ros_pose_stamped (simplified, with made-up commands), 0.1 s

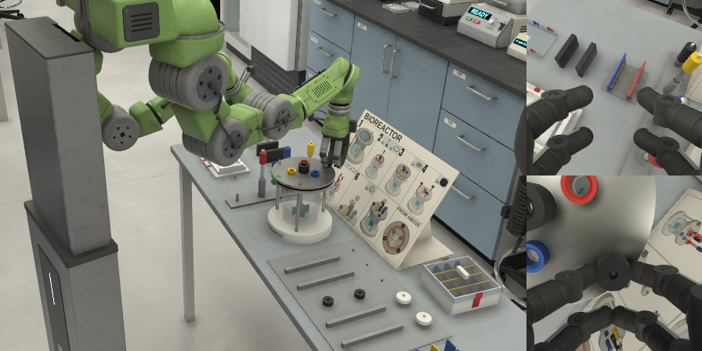R 613 -48 191, 0 0 -100, 86 51 0, 20, tips 18 -19 147, 18 18 146, -18 4 142, -18 -8 143. L 535 225 247, 64 17 -75, 25 -97 0, 32, tips 18 24 147, 18 -24 147, -18 -25 147, -18 24 147. Base. Camera -481 -1223 1033, 51 71 -49, 82 -57 3
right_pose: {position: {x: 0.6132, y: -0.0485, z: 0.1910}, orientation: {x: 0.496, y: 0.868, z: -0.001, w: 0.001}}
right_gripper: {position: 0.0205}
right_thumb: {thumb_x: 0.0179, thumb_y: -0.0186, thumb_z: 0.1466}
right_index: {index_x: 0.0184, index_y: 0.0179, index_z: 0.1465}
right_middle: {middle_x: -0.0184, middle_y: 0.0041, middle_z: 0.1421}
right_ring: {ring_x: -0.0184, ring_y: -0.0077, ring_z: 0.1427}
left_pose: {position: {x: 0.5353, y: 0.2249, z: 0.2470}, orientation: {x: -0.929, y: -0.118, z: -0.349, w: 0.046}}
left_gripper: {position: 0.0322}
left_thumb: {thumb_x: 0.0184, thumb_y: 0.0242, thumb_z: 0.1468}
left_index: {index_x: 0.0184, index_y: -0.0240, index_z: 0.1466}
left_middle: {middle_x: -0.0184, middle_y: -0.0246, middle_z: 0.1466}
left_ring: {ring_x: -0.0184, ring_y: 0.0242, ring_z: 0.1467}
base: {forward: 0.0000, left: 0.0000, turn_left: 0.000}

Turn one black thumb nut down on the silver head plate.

right_pose: {position: {x: 0.6034, y: -0.0504, z: 0.1912}, orientation: {x: 0.707, y: 0.707, z: -0.002, w: 0.000}}
right_gripper: {position: 0.0059}
right_thumb: {thumb_x: 0.0182, thumb_y: -0.0040, thumb_z: 0.1411}
right_index: {index_x: 0.0184, index_y: -0.0025, index_z: 0.1385}
right_middle: {middle_x: -0.0184, middle_y: -0.0030, middle_z: 0.1391}
right_ring: {ring_x: -0.0184, ring_y: -0.0007, ring_z: 0.1397}
left_pose: {position: {x: 0.5351, y: 0.2250, z: 0.2470}, orientation: {x: -0.929, y: -0.118, z: -0.349, w: 0.047}}
left_gripper: {position: 0.0323}
left_index: {index_x: 0.0184, index_y: -0.0242, index_z: 0.1473}
left_middle: {middle_x: -0.0184, middle_y: -0.0245, middle_z: 0.1466}
left_ring: {ring_x: -0.0184, ring_y: 0.0241, ring_z: 0.1468}
base: {forward: -0.0001, left: 0.0001, turn_left: 0.000}
